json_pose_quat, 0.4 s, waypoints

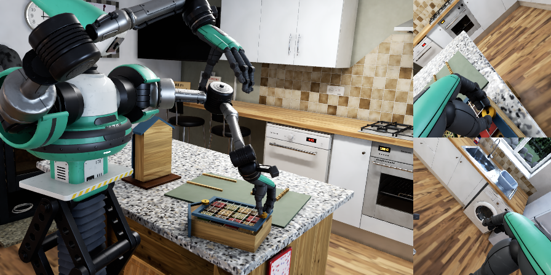R 431 7 526, 0 0 -100, 100 0 0, 96, tips 15 -12 123, 21 106 124, 4 106 125, -13 107 122, -28 104 102. L 460 296 110, 0 1 -100, -31 -95 -1, 15, tips 15 -32 124, 24 -61 125, 6 -62 125, -10 -40 66, -22 -39 60. Base. Camera 797 -815 608, -43 87 -23, 89 45 5
{"right": {"position": [0.431, 0.007, 0.526], "rotation": [0.000, -0.707, -0.707, 0.001], "gripper": 0.096, "thumb": [0.015, -0.012, 0.123], "index": [0.021, 0.106, 0.124], "middle": [0.004, 0.106, 0.125], "ring": [-0.013, 0.107, 0.122], "little": [-0.028, 0.104, 0.102]}, "left": {"position": [0.460, 0.296, 0.110], "rotation": [0.003, -0.988, 0.156, -0.002], "gripper": 0.015, "thumb": [0.015, -0.032, 0.124], "index": [0.024, -0.061, 0.125], "middle": [0.006, -0.062, 0.125], "ring": [-0.010, -0.040, 0.066], "little": [-0.022, -0.039, 0.060]}, "base": [0.000, 0.000, 0.000]}

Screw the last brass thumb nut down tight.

{"left": {"position": [0.460, 0.295, 0.112], "rotation": [0.006, -0.957, -0.289, -0.003], "gripper": 0.014, "middle": [0.006, -0.061, 0.125], "ring": [-0.010, -0.041, 0.066]}}
